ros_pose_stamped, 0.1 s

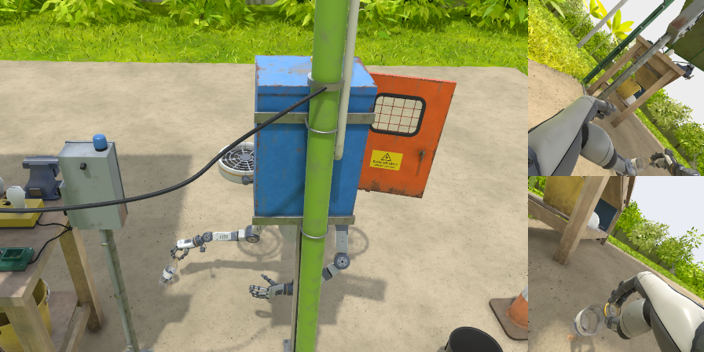R -15 -690 197, 15 -46 -88, -3 -89 46, 18, tips 15 29 124, 24 61 125, 7 63 125, -10 43 56, -22 42 51. L 263 -238 300, -56 -83 1, -82 55 -14, 96, tips 15 10 124, 21 -103 125, 4 -103 125, -12 -103 121, -28 -102 103. Camera 1777 -324 2029, -82 5 -57, 4 100 3
right_pose: {position: {x: -0.0155, y: -0.6903, z: 0.1975}, orientation: {x: 0.969, y: 0.005, z: 0.074, w: 0.237}}
right_gripper: {position: 0.0177}
right_thumb: {thumb_x: 0.0152, thumb_y: 0.0292, thumb_z: 0.1244}
right_index: {index_x: 0.0239, index_y: 0.0611, index_z: 0.1254}
right_middle: {middle_x: 0.0069, middle_y: 0.0627, middle_z: 0.1253}
right_ring: {ring_x: -0.0100, ring_y: 0.0428, ring_z: 0.0556}
right_little: {little_x: -0.0221, little_y: 0.0419, little_z: 0.0510}
left_pose: {position: {x: 0.2632, y: -0.2381, z: 0.3002}, orientation: {x: 0.286, y: -0.642, z: 0.376, w: 0.603}}
left_gripper: {position: 0.0960}
left_thumb: {thumb_x: 0.0151, thumb_y: 0.0095, thumb_z: 0.1238}
left_index: {index_x: 0.0211, index_y: -0.1030, index_z: 0.1251}
left_middle: {middle_x: 0.0042, middle_y: -0.1034, middle_z: 0.1251}
left_ring: {ring_x: -0.0123, ring_y: -0.1035, ring_z: 0.1214}
left_little: {little_x: -0.0279, little_y: -0.1020, little_z: 0.1034}

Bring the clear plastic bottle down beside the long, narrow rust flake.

right_pose: {position: {x: -0.0126, y: -0.6745, z: 0.1975}, orientation: {x: 0.969, y: 0.006, z: 0.063, w: 0.237}}
right_gripper: {position: 0.0028}
right_thumb: {thumb_x: 0.0183, thumb_y: 0.0503, thumb_z: 0.1179}
right_index: {index_x: 0.0216, index_y: 0.0509, index_z: 0.1220}
right_middle: {middle_x: 0.0063, middle_y: 0.0527, middle_z: 0.1212}
right_ring: {ring_x: -0.0101, ring_y: 0.0430, ring_z: 0.0552}
right_little: {little_x: -0.0213, little_y: 0.0412, little_z: 0.0509}
left_pose: {position: {x: 0.2632, y: -0.2381, z: 0.3003}, orientation: {x: 0.286, y: -0.642, z: 0.377, w: 0.604}}
left_thumb: {thumb_x: 0.0153, thumb_y: 0.0096, thumb_z: 0.1235}
left_index: {index_x: 0.0212, index_y: -0.1037, index_z: 0.1249}
left_middle: {middle_x: 0.0042, middle_y: -0.1036, middle_z: 0.1250}
left_ring: {ring_x: -0.0123, ring_y: -0.1033, ring_z: 0.1217}
